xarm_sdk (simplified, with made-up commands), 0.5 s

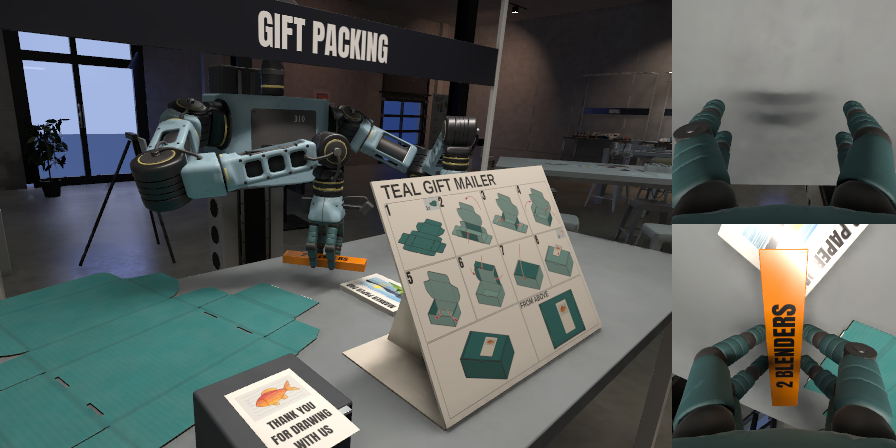R 420 -96 57, -1 0 -100, 63 -77 -1, 29, tips 19 -22 130, 19 23 131, -19 23 131, -19 -22 130. L 476 238 94, 0 0 -100, 1 -100 0, 112, tips 19 66 131, 19 -66 131, -19 -66 131, -19 66 131. Base. Camera 1059 -600 349, -74 62 -26, 63 78 3
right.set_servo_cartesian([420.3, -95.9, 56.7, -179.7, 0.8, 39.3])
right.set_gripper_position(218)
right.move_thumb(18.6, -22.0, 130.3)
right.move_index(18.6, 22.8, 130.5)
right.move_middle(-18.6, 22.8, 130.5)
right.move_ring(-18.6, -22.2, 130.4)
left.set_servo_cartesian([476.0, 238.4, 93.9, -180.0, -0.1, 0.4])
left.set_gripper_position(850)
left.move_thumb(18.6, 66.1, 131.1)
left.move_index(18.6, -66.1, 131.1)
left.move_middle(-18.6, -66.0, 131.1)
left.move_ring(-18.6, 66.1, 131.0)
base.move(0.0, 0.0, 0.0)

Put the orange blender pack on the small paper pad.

right.set_servo_cartesian([525.8, -39.3, 44.7, -180.3, -0.2, 1.7])
right.set_gripper_position(106)
right.move_thumb(18.6, -13.9, 128.2)
right.move_index(18.6, 10.7, 127.3)
right.move_middle(-18.6, 10.7, 127.3)
right.move_ring(-18.6, -10.5, 127.2)
left.set_servo_cartesian([475.9, 238.6, 93.9, -180.1, 0.0, 0.4])
base.move(-0.2, 0.0, 0.0)
